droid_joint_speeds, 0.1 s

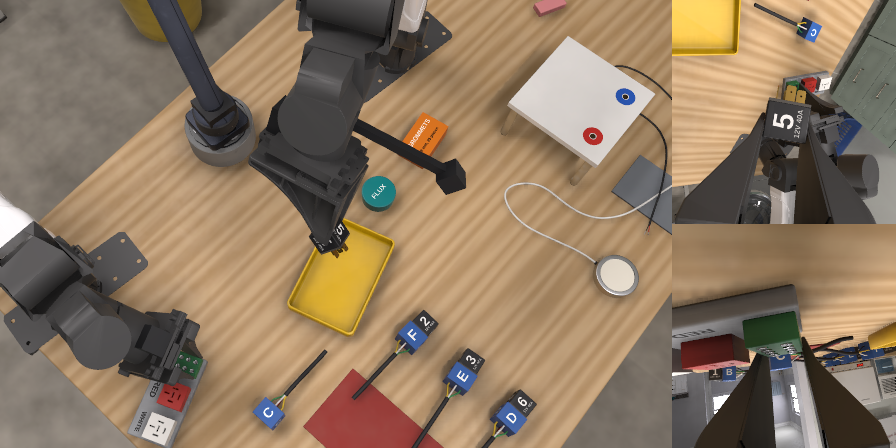R joints 5 -55 165 24 72 -17, 252 -241 829, 64 37 -67, -50 86 0, 25. L joints 58 7 72 73 82 -98, 290 -34 1056, 13 -48 -87, 34 -81 49, 27. Camera 480 -200 1724, -26 24 -93, 65 76 1

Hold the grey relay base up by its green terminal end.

[0.03, 0.05, -0.02, 0.00, 0.02, 0.00, 0.80, 0.01, 0.00, 0.00, 0.00, 0.01, 0.00, 0.77]
